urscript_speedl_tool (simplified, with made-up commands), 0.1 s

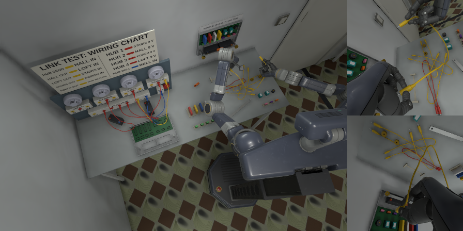R 525 1147 788, -36 0 93, -24 97 -10, 0, tips 14 38 124, 16 55 126, 7 44 67, -10 42 60, -21 41 54. L 314 1170 750, -11 99 -8, -71 -13 -69, 1, tips 18 -35 106, 19 -56 108, 7 -45 63, -10 -43 56, -22 -42 51. Base. Camera 1474, -3 93 36, 100 3 0

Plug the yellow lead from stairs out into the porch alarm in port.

right: speedl(in_tool([0.003, 0.000, 0.000, 0.00, 0.00, 0.00]), a=5)
right: rq_move(254)
right: set_thumb([0.000, 0.000, 0.000])
right: set_index([0.000, 0.000, 0.000])
right: set_middle([0.000, 0.000, 0.000])
right: set_ring([0.000, 0.000, 0.000])
right: set_little([0.000, 0.000, 0.000])
left: speedl(in_tool([0.044, -0.054, -0.052, -0.11, -0.08, 0.57]), a=5)
left: rq_move(255)
left: set_thumb([0.000, 0.000, 0.000])
left: set_index([0.000, 0.000, 0.000])
left: set_middle([0.000, 0.000, 0.000])
left: set_ring([0.000, 0.000, 0.000])
left: set_little([0.000, 0.000, 0.000])
set_base([0.000, 0.000, 0.00])
